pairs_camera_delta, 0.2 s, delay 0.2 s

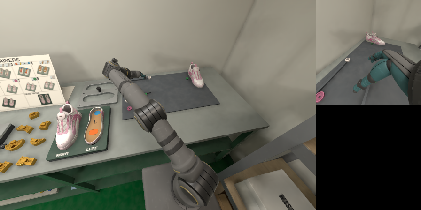R -136 -173 737, -12 7 99, 98 -14 13, 81, tips 13 -9 104, 18 87 105, 3 88 105. Base. Head -12 48. Camera 1390, 0 -67 -74

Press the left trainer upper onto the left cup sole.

position x=+106 y=-55 z=+47 rotation rx=+1.3 ry=-0.6 rz=-0.1 thumb thumb_x=+0 thumb_y=+1 thumb_z=+1 index index_x=+0 index_y=+1 index_z=+0 middle middle_x=+0 middle_y=+0 middle_z=+0 | base forward=+0 left=+0 turn_left=+0.0
